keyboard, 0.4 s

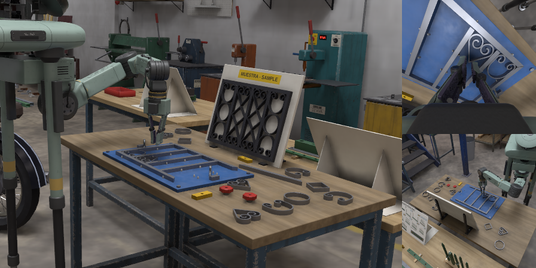R -143 421 1781, 0 100 1, -96 0 29, 10. Base. Camera 1359, 1 22 98, 100 -4 0

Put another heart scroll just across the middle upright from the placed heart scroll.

B -3 -9 0.0
